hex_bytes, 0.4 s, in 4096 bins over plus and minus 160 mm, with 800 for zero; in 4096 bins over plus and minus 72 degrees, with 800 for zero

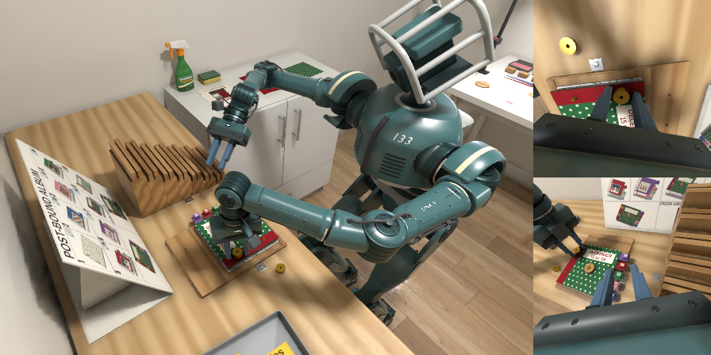R -124 602 721, -34 58 -74, -91 0 42, 28. L -56 696 501, 0 100 0, -96 0 -29, 33. Base. Camera 749, 2 67 74, 100 -2 0

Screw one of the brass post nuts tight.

800800800800800800BF08028067FC806804466CF4800800800
